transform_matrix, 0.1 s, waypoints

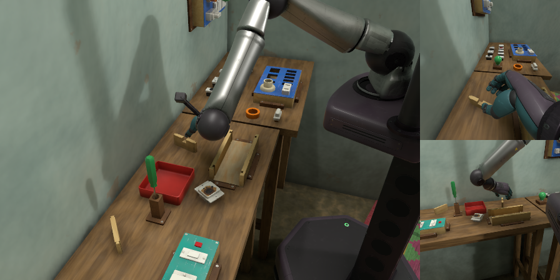R 475 353 88, 63 6 -77, 23 -97 12, 31, tips 15 24 124, 21 70 125, 4 70 125, -12 70 121, -28 73 109. Camera -138 954 682, 54 -60 -60, -75 -66 -2
matrix: 0.741 0.229 0.631 0.475 0.250 -0.967 0.057 0.353 0.623 0.116 -0.774 0.088; gripper: 0.031; thumb: 0.015 0.024 0.124; index: 0.021 0.070 0.125; middle: 0.004 0.070 0.125; ring: -0.012 0.070 0.121; little: -0.028 0.073 0.109

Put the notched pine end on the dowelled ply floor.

matrix: 0.738 0.237 0.632 0.500 0.257 -0.964 0.062 0.352 0.624 0.117 -0.773 0.078; index: 0.021 0.069 0.125; middle: 0.004 0.070 0.126; ring: -0.012 0.071 0.121
